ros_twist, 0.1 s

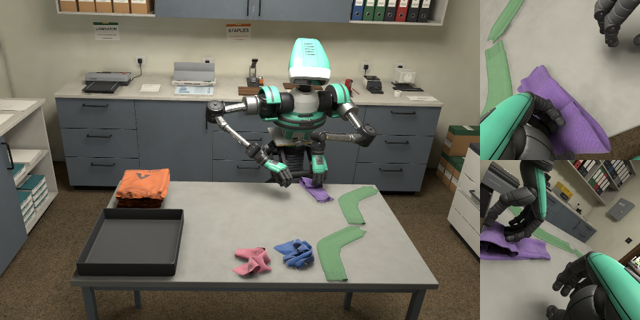R 487 -243 55, 26 28 -93, 62 69 38, 21, tips 15 29 124, 21 65 125, 4 65 125, -13 65 122, -28 68 110. L 441 -79 38, -35 2 -94, -93 8 35, 36, tips 14 -22 124, 20 -73 125, 4 -73 125, -13 -72 122, -28 -74 109. Base. Camera 2092 -903 1012, -87 23 -44, 25 97 3

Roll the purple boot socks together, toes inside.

right_twist: {linear: {x: 0.000, y: 0.000, z: 0.000}, angular: {x: 0.00, y: 0.00, z: 0.00}}
right_gripper: {position: 0.021}
right_thumb: {thumb_x: 0.000, thumb_y: 0.000, thumb_z: 0.000}
right_index: {index_x: 0.000, index_y: 0.000, index_z: 0.000}
right_middle: {middle_x: 0.000, middle_y: 0.000, middle_z: 0.000}
right_ring: {ring_x: 0.000, ring_y: 0.000, ring_z: 0.000}
right_little: {little_x: 0.000, little_y: 0.000, little_z: 0.000}
left_twist: {linear: {x: -0.051, y: 0.004, z: -0.004}, angular: {x: -0.01, y: -0.06, z: 0.00}}
left_gripper: {position: 0.038}
left_thumb: {thumb_x: 0.008, thumb_y: 0.010, thumb_z: 0.000}
left_index: {index_x: 0.000, index_y: 0.000, index_z: 0.000}
left_middle: {middle_x: 0.000, middle_y: 0.000, middle_z: 0.000}
left_ring: {ring_x: 0.000, ring_y: 0.000, ring_z: 0.000}
left_little: {little_x: 0.000, little_y: -0.009, little_z: 0.000}
cmd_vel: {linear: {x: 0.000, y: 0.000}, angular: {z: 0.00}}
